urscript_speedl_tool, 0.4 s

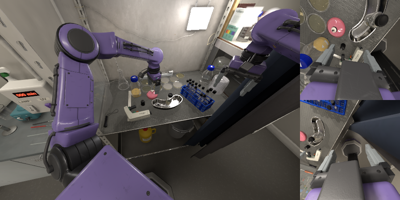R 344 286 333, 0 100 0, 83 0 -56, 94. L 22 439 514, 0 100 0, 43 0 -90, 92. Camera 615, 0 74 67, 100 0 0

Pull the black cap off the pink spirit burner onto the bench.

speedl(in_tool([0.000, 0.000, 0.000, 0.00, 0.00, 0.00]), a=5) # right
rq_move(0) # right
speedl(in_tool([0.007, 0.002, -0.017, 0.00, 0.00, 0.00]), a=5) # left
rq_move(6) # left
